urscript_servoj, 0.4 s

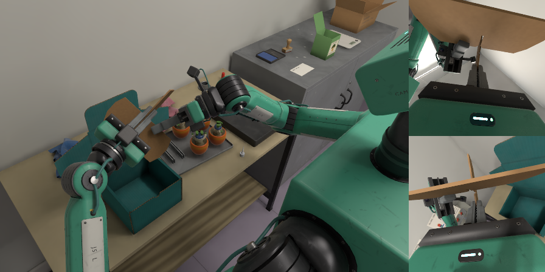R joints 58 12 -53 119 -136 66 60, 517 152 402, 41 83 -38, 61 -56 -56, 2. L joints 25 41 -5 124 -64 48 108, 513 171 463, 28 -95 15, 77 32 56, 2. Torso joints 695. Base. Camera 31 467 906, 52 -52 -68, -68 -74 4
servoj([1.0106, 0.2030, -0.9250, 2.0832, -2.3756, 1.1502, 1.0486]) # right
rq_move(250) # right
servoj([0.4295, 0.7214, -0.0872, 2.1633, -1.1247, 0.8351, 1.8871]) # left
rq_move(249) # left
set_torso([0.695])
set_base([0.000, 0.000, 0.0000])

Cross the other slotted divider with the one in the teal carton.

servoj([1.0115, 0.2028, -0.9248, 2.0818, -2.3739, 1.1508, 1.0482]) # right
rq_move(255) # right
servoj([0.3827, 0.7227, -0.0521, 2.1378, -1.0788, 0.8787, 1.8274]) # left
rq_move(255) # left
set_base([0.000, 0.000, 0.0005])
